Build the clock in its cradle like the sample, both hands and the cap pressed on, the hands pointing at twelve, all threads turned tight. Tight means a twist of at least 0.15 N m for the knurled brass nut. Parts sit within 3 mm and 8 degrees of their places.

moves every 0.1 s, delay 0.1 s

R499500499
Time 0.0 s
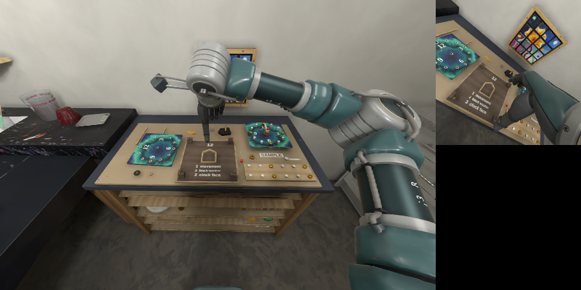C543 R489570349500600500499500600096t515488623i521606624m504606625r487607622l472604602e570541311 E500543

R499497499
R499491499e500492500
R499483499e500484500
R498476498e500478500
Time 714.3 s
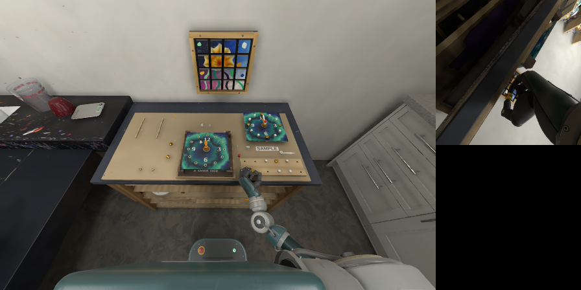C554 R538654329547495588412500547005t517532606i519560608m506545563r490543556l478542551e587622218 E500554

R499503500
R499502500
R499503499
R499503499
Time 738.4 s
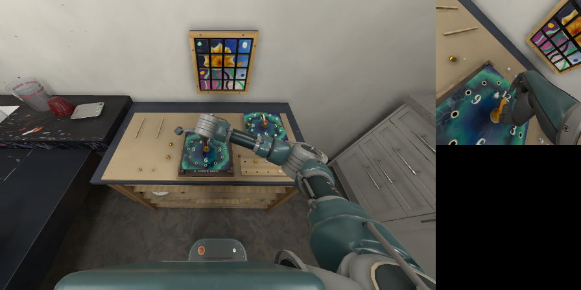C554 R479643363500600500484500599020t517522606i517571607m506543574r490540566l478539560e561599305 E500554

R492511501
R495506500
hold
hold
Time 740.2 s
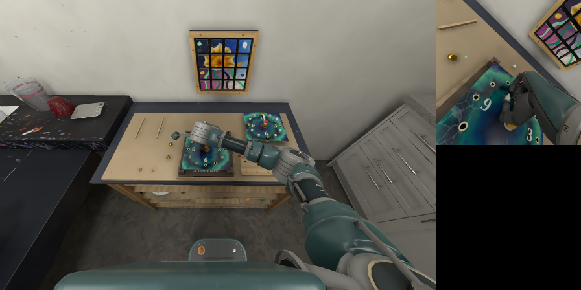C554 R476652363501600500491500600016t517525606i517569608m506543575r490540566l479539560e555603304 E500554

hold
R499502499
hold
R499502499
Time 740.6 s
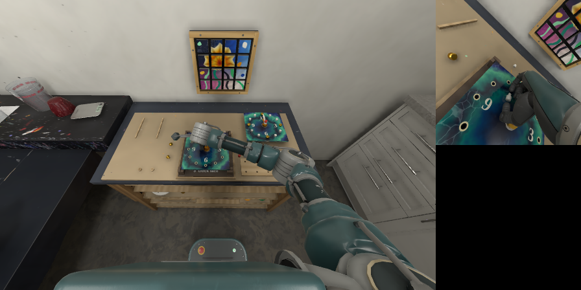C554 R476652364501600500492500600016t517525606i517569608m506543575r490540566l479539560e555603304 E500554

R499499499
R499499499
hold
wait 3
R500500499501500501500t500505500i500495500
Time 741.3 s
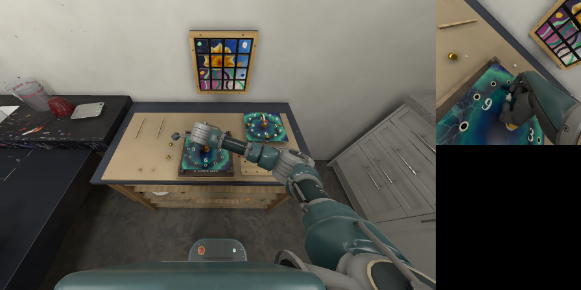C554 R476652364501600500491500600016t517525606i517569608m506543575r490540566l479539560e555603304 E500554

hold
Ri500495500
Ri501495500
Rt501501500i501495500
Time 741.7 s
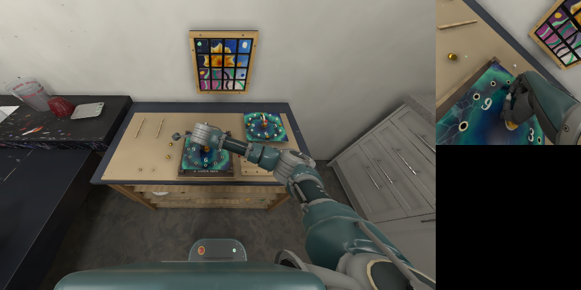C554 R476652364499600500491499600009t517529606i518564608m506543575r490540566l479539560e555604303 E500554

Rt501502500i501495500
Rt500499500i500499500
Rt500502498i500498498m500500498r500500498l500501498
Rt500504498i500497498m500500497r500500497l501500497
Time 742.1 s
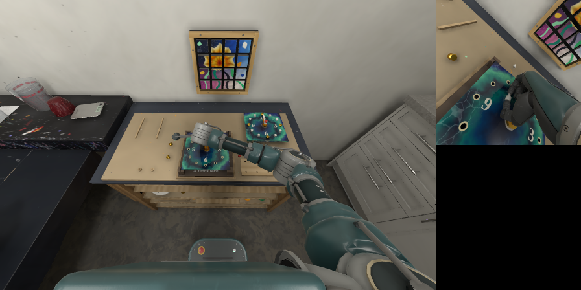C554 R476652364500600500491499600008t518529606i518561608m506543575r490540566l479539560e556604303 E500554

Rm500500497r500500497l501500497
Rt500504499i501495498m500500497r500500497l501501497
Rt500504499i501494498m500500497r500500497l501500497
Rm500500497r500500497l500500498
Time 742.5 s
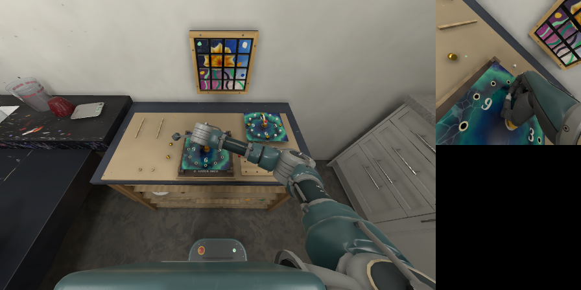C554 R476652364500600500491500600005t518531606i518561608m507543570r490540562l479540556e555604303 E500554

Rm500500497r500500497l500500498
hold
Rm500500497r500501497l500501498
hold
Rm500500497l500501498
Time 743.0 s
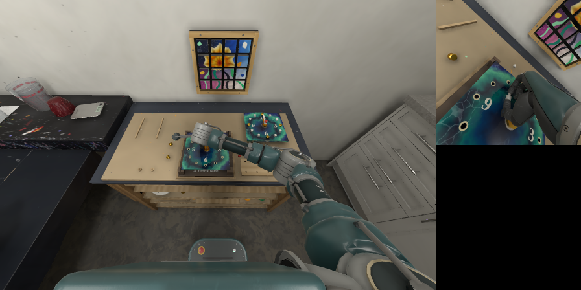C554 R476652364500600500491500600005t518532606i518561608m507543566r490540558l479540553e555604303 E500554

hold
R499498499m500501498r499501499l500501499
R499496499
R499493499
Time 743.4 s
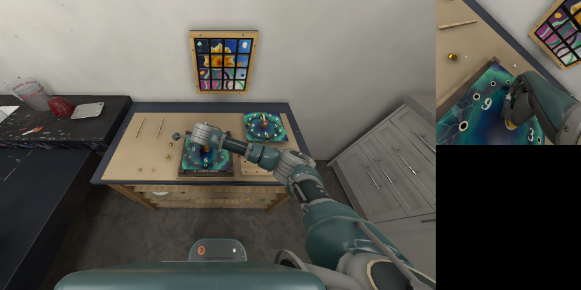C554 R476652363500600500491500600006t518532606i518561608m507544563r490541556l478541551e555604303 E500554

R499490499m500501500r500502499
R499485499
R500482499500499500500
R504485496500496500500
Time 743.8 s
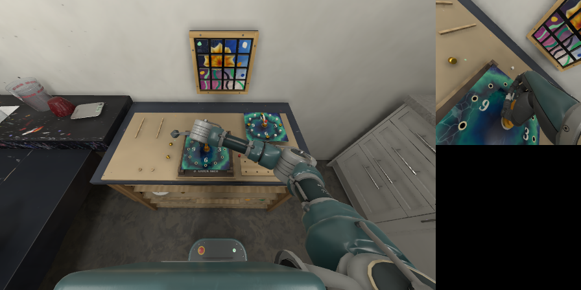C554 R476646363499600501491499600006t518532606i518561608m507545563r490543556l478542551e556602304 E500554

R509488494500492500500
R514489492500489500500
R517489490500486500500
R520494488500483499500
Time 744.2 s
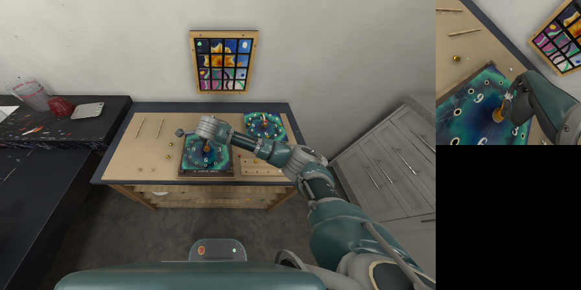C554 R482642361499600500477499597006t518532606i518561608m507545563r490543556l478542551e565599303 E500554

R522499487500482500500
R523503486500481500500e536490488
R523505486500481500500e535488487
R523505487500480500500
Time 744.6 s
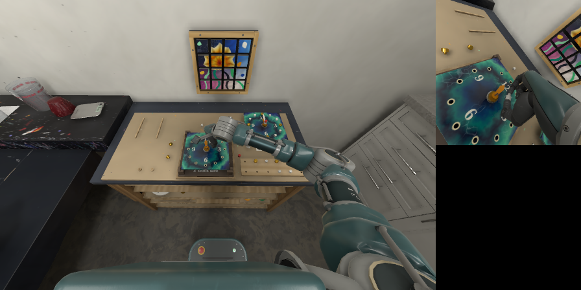C554 R490642356500600501455499589006t518532606i518561608m507545563r490543556l478542551e576597300 E500554

R523506486499480500500
R523506486499481500500
R523506487500481500500
R524506487500480500500
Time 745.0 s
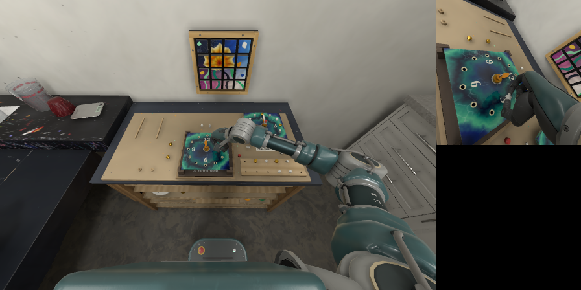C554 R500645351500600500432500573006t518532606i518561608m507545563r490543556l478542551e588592294 E500554

R524506487500480500500
R524505487500481500500
R523505487500481500500
R523506487500481499500
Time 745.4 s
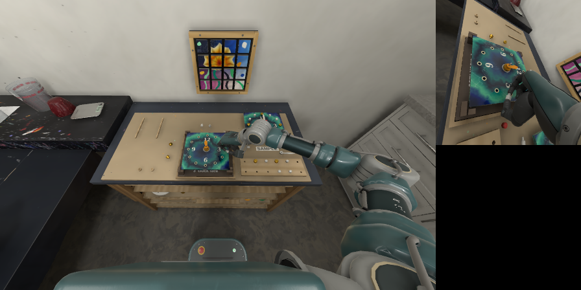C554 R510647346500600500414500552006t518532606i518561608m507545563r490543556l478542551e597587288 E500554

R523506487500480499500
R523507486500480500500
R523508486500480500500
R524509486500480500500
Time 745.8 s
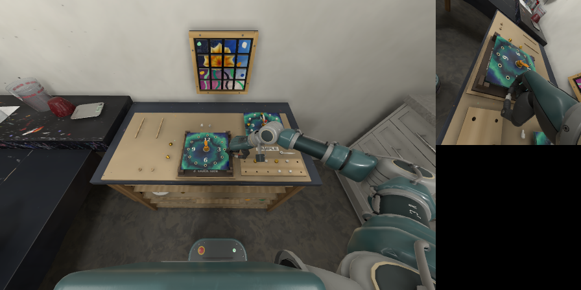C554 R521651340500600500403500523006t518532606i518561608m507545563r490543556l478542551e603584282 E500554

R523509488500481500500
R521509488500482500500e505498494
R519508488500483500500
R517507490501485499500
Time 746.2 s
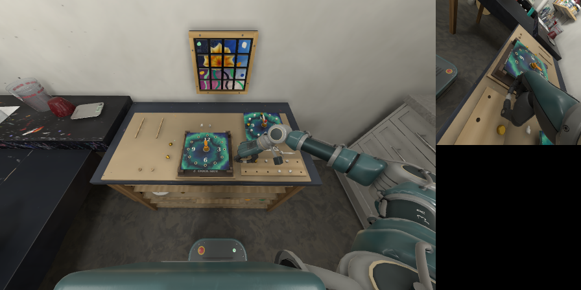C554 R530654336499600500400499497006t518532606i518561608m507545563r490543556l478542551e605584280 E500554

R514507491500488499500
R510505494500492499500
R506503496500494500500
R502501497
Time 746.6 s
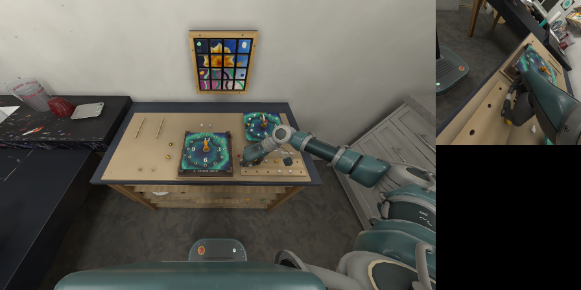C554 R535656333500600500401500485006t518532606i518561608m507545563r490543556l478542551e605584279 E500554

R500500498
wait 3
R499501499
R499503499
R499505499
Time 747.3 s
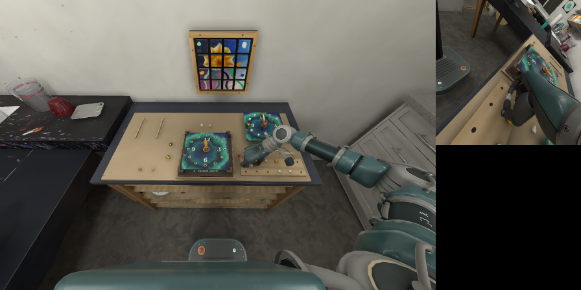C554 R535657333500600500401500483006t518532606i518561608m507545563r490543556l478542551e606584279 E500554

R499505499
R499504499
R499503499
R499503499t499503498i501493497
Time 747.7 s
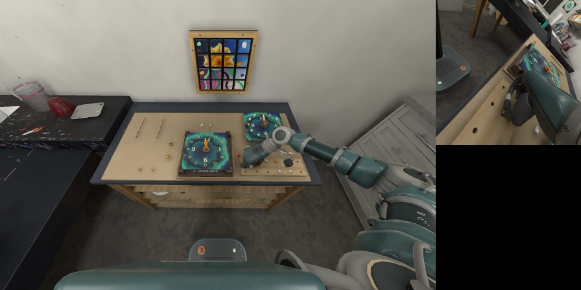C554 R535659333500600500401500483006t518532606i518561608m507545563r490543556l478542551e605585279 E500554

R499502499
R499502499
hold
R500502499
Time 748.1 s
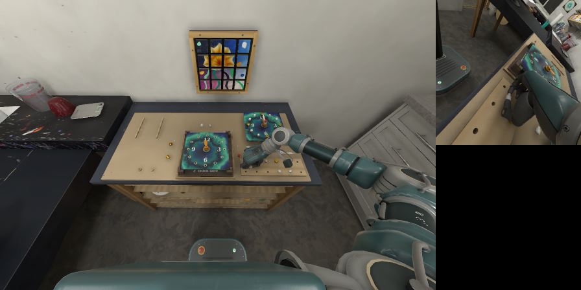C554 R535660333500600500401500483006t517532606i518561608m507545563r490543556l478542551e605586279 E500554

hold
R499501499
R499501500
R499502499
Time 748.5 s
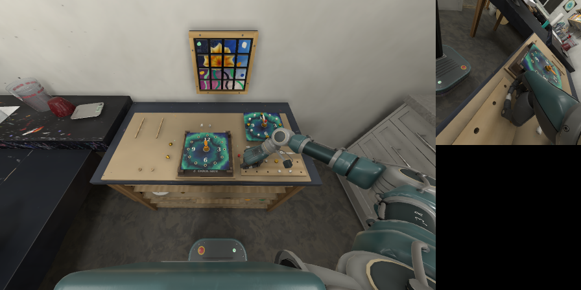C554 R535661333500600500401500483006t517532606i518561608m507545563r490543556l478542551e604586279 E500554

R499502499
R499499499
hold
hold
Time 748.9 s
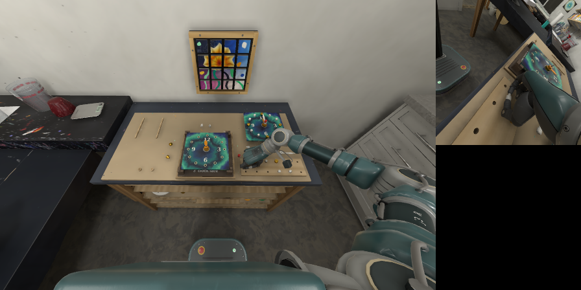C554 R535661333500600500401500483006t517532606i518561608m507545563r490543556l478542551e604586279 E500554

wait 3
Rt500502499i501495498
R499499499t500501500i500499500
Rt500499500i500501500
R499499499t500498500i500501500
Rt500498499i500501499
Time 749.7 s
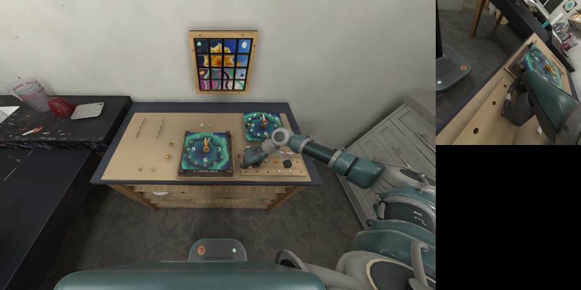C554 R535661333500600500401500483008t517531607i518562609m507545563r490543556l478542551e604586279 E500554

Rt500497499i500502499
Rt499494500i499507500m500499502r500499502l500499501
Rt500494501i499507500m500499506r500498504l500499504
R499497499t500497501r500497505l500499503
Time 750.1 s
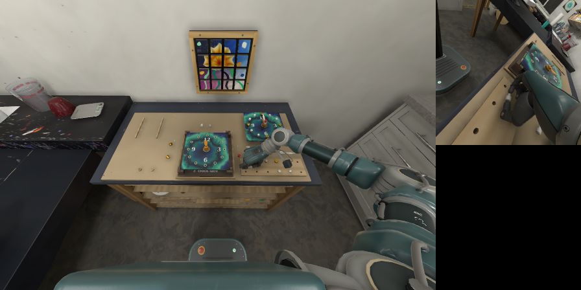C554 R535661333500600500401500483015t516525606i517567608m507544564r490542557l478541551e605586279 E500554

R499495499m500500506r500499506l501499505
R499492499m500500505
R499489499m500500504r500500504l500500503
R499487499m500500503l500500502
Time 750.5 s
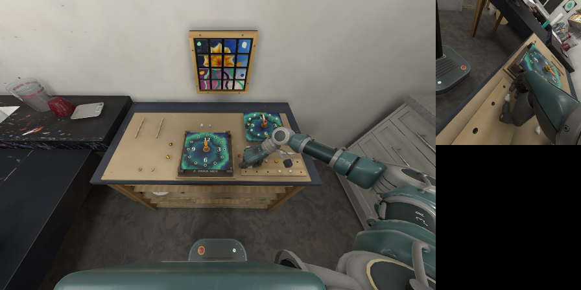C554 R535659333500600500401500483018t517524607i517570608m507544572r490541563l479540557e605585278 E500554

R499487499r500500502
R499491499
Rl501500501
hold
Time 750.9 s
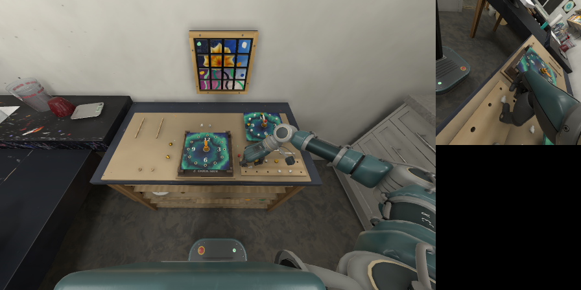C554 R535655333500600500401500483018t517524607i517570608m507544574r490540566l478540559e606584278 E500554

Rl500499501
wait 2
R499500499500508500500t500502499i500498499
R500500499500518500500t501504498i501496498m500500498r500500498l501501498
R501500499500527500500t500501499i500499499m499500500r500499500l501500500
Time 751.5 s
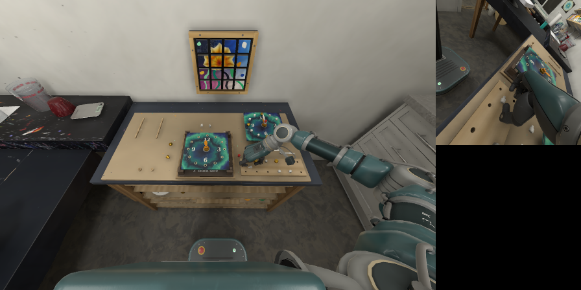C554 R535655333500600500401500490016t517525606i517569607m507544574r490540566l478539560e608583276 E500554

R501500499500532500500t500503500i500498500m500500499r500500499l500500499
R500500499500536500500t500499501i500501501m500500501r500500501l500500501
R500500498500537500500
R500500498500538500500e507503481
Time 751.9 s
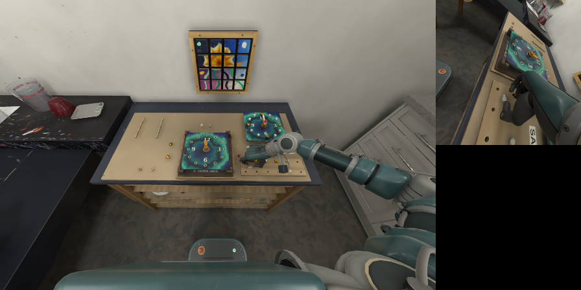C554 R536655333500600500407500536014t517527606i517568607m506544574r490540565l479539559e612580269 E500554

R500501498500538500500e503516478
R500501499500538500500e499524478
R500501499500538500500
R500500500501536499500
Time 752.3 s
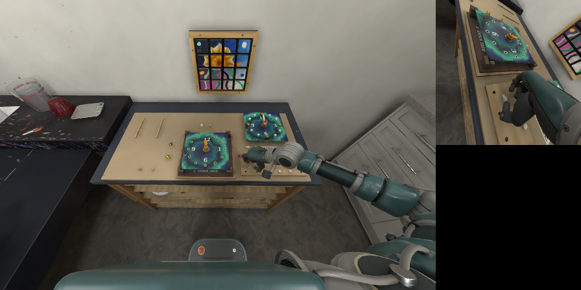C554 R536656333500600499438501578015t517526606i517568607m506544574r490540566l479539560e612588261 E500554

R500500501501532499500
R500500500501525500500
R501500499500517500500
R500500499500510499500
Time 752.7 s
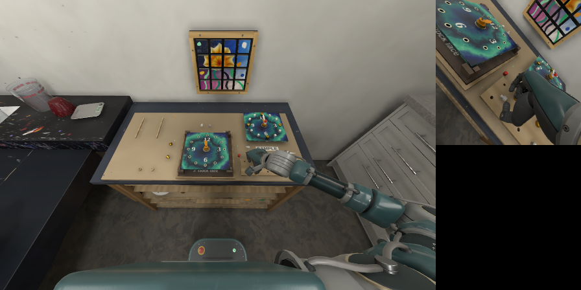C554 R537656333500600500474500597015t517526606i517568607m506544574r490540566l479539560e609595259 E500554

R500500500500505499500
hold
R499499499
hold
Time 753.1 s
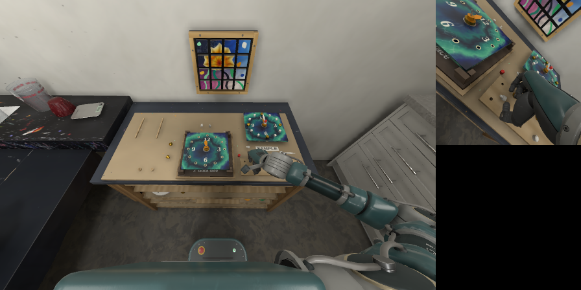C554 R537656333500600500481500598015t517526606i517568607m506544574r490540566l479539560e609596260 E500554

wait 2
R499501499500501500500t500501500
R498503500500503500500t500503499i500497499m500500499r500500499l500500499
R498505500500505500500t500501500i499500500m500499500r500500501l501500500
R499505500t500502499i500498499m500500499r500500499l500500499
R499506499t500500501i500499501m500500501r500500501l500500501
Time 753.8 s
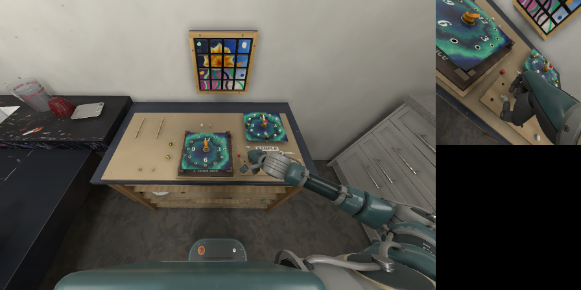C554 R537657333500600500484500599013t517527606i517567607m506544574r490540566l479539559e608598260 E500554

R499506499t500501500i500499500r500500499l500499500
R499506499t500503499i500497499m500500498r500500498l500500498
R499504499t500499500i500500501m500500501r500500501l501500500
R499504499t500499501i500500501m500500501r500500501l500500501
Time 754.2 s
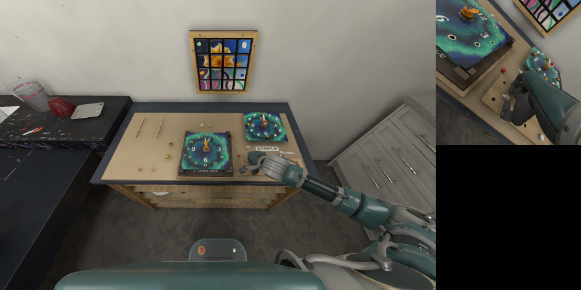C554 R537660333500600500485500599010t517529606i518565607m506544573r490540565l479539558e607599259 E500554

R499503499
R499502499
R499502500
hold
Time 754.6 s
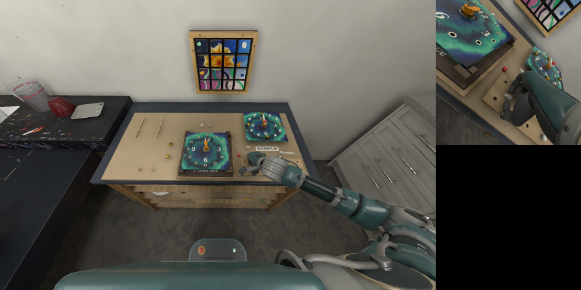C554 R537661333500600500485500599011t517528607i517566608m506543574r490540566l478539560e607600259 E500554

R500502499
R499499499i500501500
Rt500500499
hold
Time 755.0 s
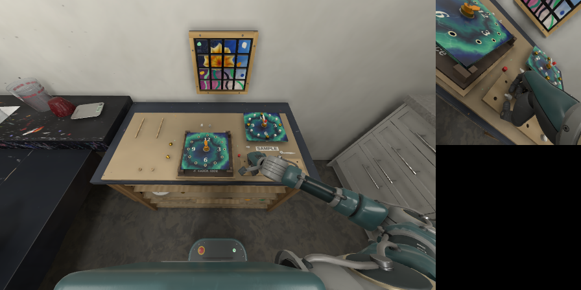C554 R537661333500600500485500599012t517528607i518566608m506544574r490540566l478539560e607600259 E500554

hold
hold
Rt500500501
R500500499
R500500499500501500500
hold
R499500499
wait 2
Rt500505499i500495500
hold
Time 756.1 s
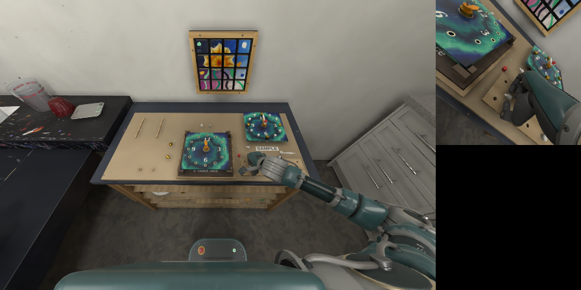C554 R537661333500600500486500599011t517528607i518566608m506544574r490540566l478539560e607600259 E500554

R498500498t500504500i500495500
Ri500495500
Ri500495500
Rt500502500i500495500
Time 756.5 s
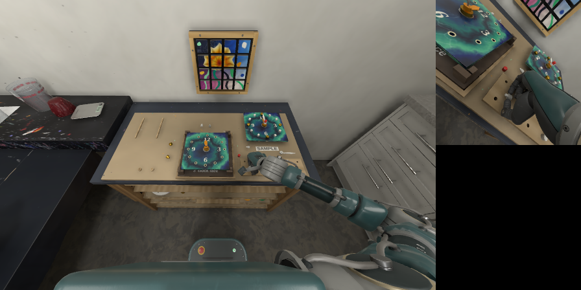C554 R537661333500600500486500599003t517533607i518560608m506544574r490540566l478539560e606600259 E500554

Rt500499500i500499500
Rt501501498i501498498m500500499r500500499l501500499
Rt501505497i501495497m500500497r500500497l501500497
Rt501507497i501494497
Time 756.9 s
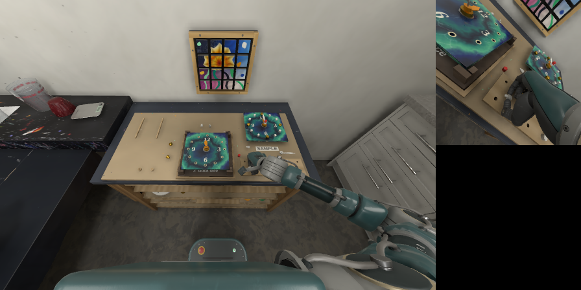C554 R537661333500600500486500599003t517532606i518558608m506544574r490540566l479539560e606600259 E500554

Rm500500497r500500497l501500497
Rt500507498i501494498m500500497r500500497l501501497
Rt500507497m500500497r500500497
Rm500500497r500500497l500500498
